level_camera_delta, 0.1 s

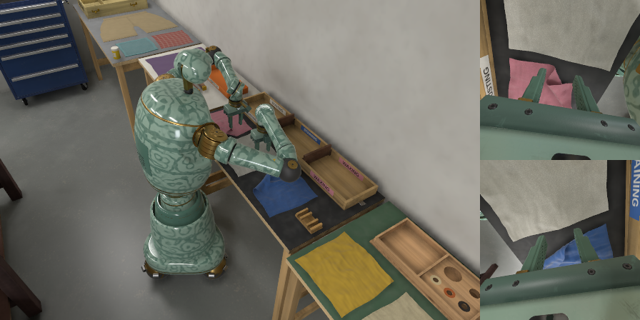R 113 1055 1206, 0 100 -1, 91 0 42, 46. L -15 1051 1401, 0 100 0, -85 0 -52, 46. Base. Camera 1155, 0 68 73, 100 -1 0

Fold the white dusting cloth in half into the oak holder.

R485501499500490500500 L501502492500500500500 B500500500
